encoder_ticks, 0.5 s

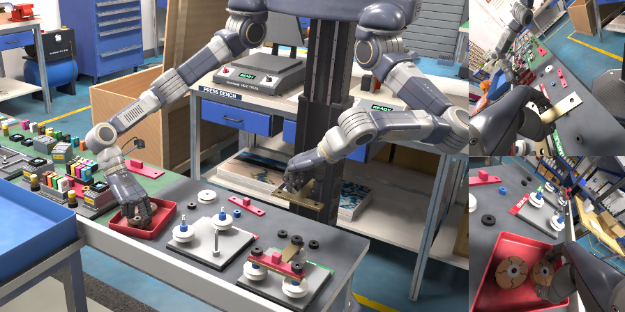R joints 25 61 -60 27 90 -73 -92, 608 -212 22, 0 0 -100, 18 98 0, 46, tips 15 15 124, 24 77 125, 6 74 125, -11 43 56, -22 42 51. L joints 62 63 -83 95 95 -80 -61, 423 179 151, 0 0 -100, 0 100 0, 22, tips 15 -28 124, 24 -65 125, 6 -66 125, -10 -43 56, -22 -42 51. Torso joints 647. Base. Camera 1419 593 746, -77 -48 -43, -54 84 3
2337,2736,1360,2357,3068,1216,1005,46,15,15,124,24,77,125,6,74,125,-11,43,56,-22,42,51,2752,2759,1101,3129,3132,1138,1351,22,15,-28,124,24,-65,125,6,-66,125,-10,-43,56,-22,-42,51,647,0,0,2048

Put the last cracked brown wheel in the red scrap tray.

2337,2736,1360,2358,3068,1216,1005,56,15,8,124,24,83,125,6,82,125,-11,42,57,-22,42,51,2752,2760,1102,3130,3132,1138,1351,7,17,-52,117,23,-54,122,5,-54,120,-11,-42,56,-22,-42,51,647,0,0,2048
